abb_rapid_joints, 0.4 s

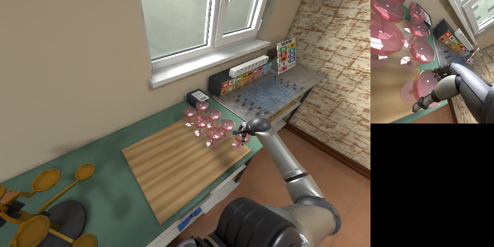R joints 143 131 49 101 -136 -66 27, 326 -570 108, 0 0 -100, 71 -71 0, 79, tips 13 -8 104, 18 86 105, 3 81 105, -10 78 102. Torso joints 802. Base. Head -37 46. Camera 114 -51 696, 56 -41 -72, -60 -80 0
MoveAbsJ [143.1,130.9,49.4,101.0,-136.4,-65.9,26.6], vmax, fine, tool0;
g_MoveTo 79.2;
Set_thumb [12.8,-8.4,103.8];
Set_index [17.6,85.8,105.4];
Set_middle [3.0,81.0,105.2];
Set_ring [-10.3,78.3,102.0];
Set_torso [802.3];
Set_base [0.0,0.0,0.0];
Set_head [-36.7,46.0];

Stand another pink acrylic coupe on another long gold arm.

MoveAbsJ [142.2,130.5,51.5,103.1,-135.5,-68.1,26.6], vmax, fine, tool0;
g_MoveTo 63.0;
Set_thumb [12.7,6.1,107.1];
Set_index [17.5,77.1,107.5];
Set_middle [3.1,73.4,105.1];
Set_ring [-10.3,76.8,102.1];
